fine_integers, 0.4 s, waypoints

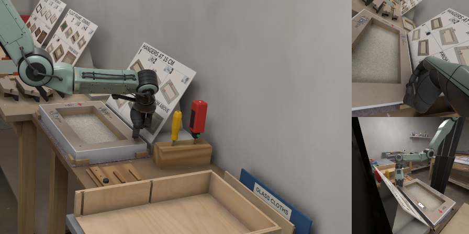R 610 -208 54, -5 -3 -100, 74 67 -5, 4, tips 22 37 128, 24 68 131, 8 52 82, -14 50 73. Camera -582 -1372 783, 72 60 -36, 67 -73 12
60971,-20810,5393,-12696,-28360,702,400,2209,3704,12815,2443,6789,13088,807,5240,8233,-1368,4961,7301

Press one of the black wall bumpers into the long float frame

61178,-20803,4601,-12696,-28371,689,226,2206,3779,12750,2439,6539,12972,799,5245,8294,-1366,4964,7292
